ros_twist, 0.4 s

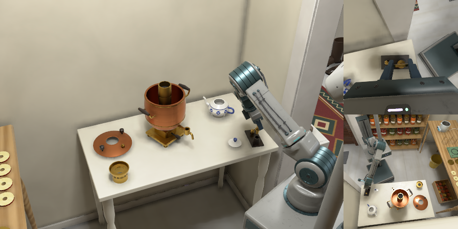R 484 -270 115, -21 -37 -91, -87 48 0, 36. Base. Camera -346 1021 1356, 58 -52 -62, -67 -74 0

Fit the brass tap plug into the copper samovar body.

twist: {linear: {x: 0.045, y: 0.067, z: 0.179}, angular: {x: 0.01, y: -0.01, z: 0.86}}
gripper: {position: 0.026}
cmd_vel: {linear: {x: 0.000, y: 0.000}, angular: {z: 0.000}}
